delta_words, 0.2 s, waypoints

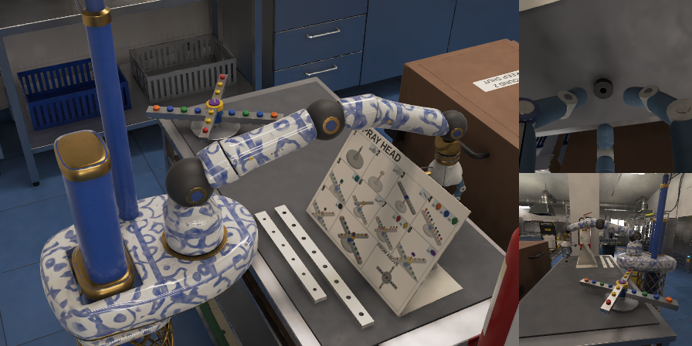R 478 1135 1336, 6 100 1, 27 -3 96, 41, tips 0 -29 147, 25 14 147, -25 14 147. Base. Camera 1206, 0 61 79, 100 0 0

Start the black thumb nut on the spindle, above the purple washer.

R right 3 down 17 near 1 tipaway 0 open 1t500500500i500500500m500500500 B500500500
